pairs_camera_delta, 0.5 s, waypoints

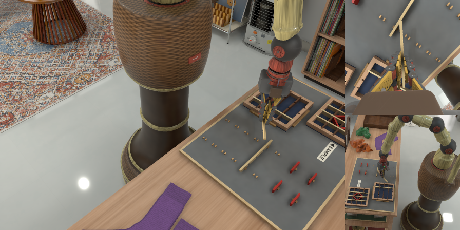R 313 5 1063, -1 71 71, -99 -11 10, 5. Base. Camera 843, 0 -70 -71

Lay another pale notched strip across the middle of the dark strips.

position x=+45 y=-45 z=+44 rotation rx=+0.4 ry=-22.4 rz=-23.0 grip=-5 | base forward=+0 left=+0 turn_left=+0.0
